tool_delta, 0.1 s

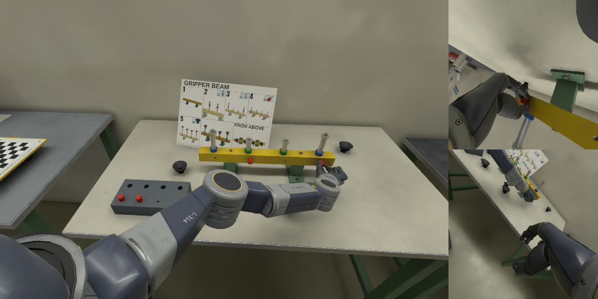R 504 433 113, 0 100 0, -28 0 96, 52, tips 15 13 125, 24 80 126, 6 80 125, -10 40 66, -21 39 60. L 352 538 567, 6 0 100, -76 -64 5, 8, tips 15 -34 124, 24 -55 126, 6 -60 124, -11 -43 56, -22 -42 51. Base. Head 24 39. Camera 626, 0 63 78, 100 0 0

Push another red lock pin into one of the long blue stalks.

R500500500500500500499t500500500i500499500m500500500r500500500l500500500 L500500502500500500492t504483494i498509496m500508497r500500500l500500500
